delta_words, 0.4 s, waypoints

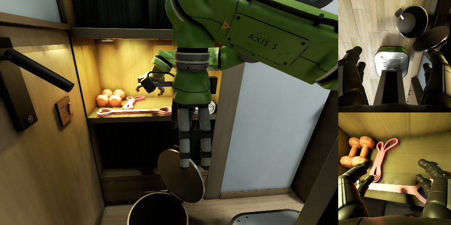R -101 234 836, -33 62 71, 94 25 21, 95, tips 18 -56 147, 18 55 147, -18 55 147, -18 -55 147. L 41 196 301, 0 100 0, -9 0 100, 126, tips 18 74 147, 18 -74 147, -18 -74 147, -18 74 147. Camera 1008, 0 40 92, 100 -1 0

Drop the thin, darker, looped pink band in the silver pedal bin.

R right 0 open 1t500499500i500500500m500500500r500500500 L down 27 away 1 tipaway 0
